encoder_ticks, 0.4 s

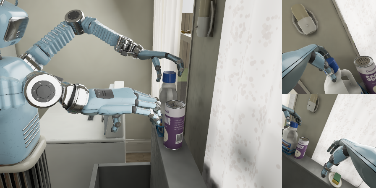R joints 68 115 -61 122 -77 24 -154, 483 -280 245, 18 31 -93, 95 18 24, 86, tips 17 38 127, 25 141 127, 6 141 128, -11 141 122, -28 144 106. L joints 126 66 -124 101 -133 20 -82, 649 111 257, 26 -25 -93, -94 16 -31, 77, tips 16 -42 128, 25 -136 128, 6 -136 127, -11 -137 122, -28 -139 106. Torso joints 674. Camera 468 -804 518, 6 93 -35, 100 -7 1
2827,3355,1350,3441,1177,2316,300,86,17,38,127,25,141,127,6,141,128,-11,141,122,-28,144,106,3480,2799,638,3194,531,2276,1120,77,16,-42,128,25,-136,128,6,-136,127,-11,-137,122,-28,-139,106,674

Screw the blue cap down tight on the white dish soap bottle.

2826,3354,1351,3441,1173,2316,304,86,17,38,127,25,141,127,6,140,128,-11,141,122,-28,144,106,3481,2799,638,3194,531,2276,1121,72,16,-46,128,25,-132,128,6,-131,127,-11,-132,122,-28,-134,106,674
